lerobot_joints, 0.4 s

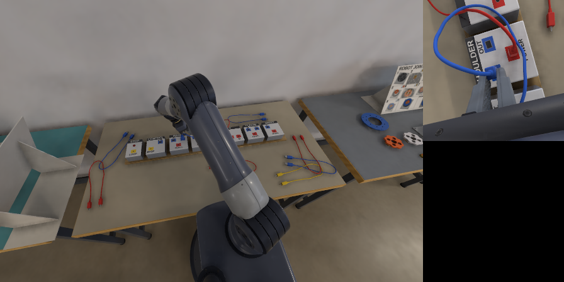R joints -26 59 64 -25 71 128, 565 150 110, 0 -45 -89, -100 0 1, 12. Torso joints 574. Base. Head -10 54. Camera 14 142 770, 58 -10 -81, -18 -98 0
{"j1.pos": -26.4, "j2.pos": 59.5, "j3.pos": 63.8, "j4.pos": -25.3, "j5.pos": 71.4, "j6.pos": 127.5, "grip.pos": 11, "t1.pos": 573.8, "forward.pos": 0.0, "left.pos": 0.0, "turn_left.pos": 0.0, "pan.pos": -10.1, "tilt.pos": 54.0}

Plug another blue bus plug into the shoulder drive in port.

{"j1.pos": -26.4, "j2.pos": 59.8, "j3.pos": 64.0, "j4.pos": -25.3, "j5.pos": 70.8, "j6.pos": 127.6, "grip.pos": 0, "t1.pos": 573.8, "forward.pos": 0.1, "left.pos": -0.2, "turn_left.pos": 0.0, "pan.pos": -10.0, "tilt.pos": 54.1}
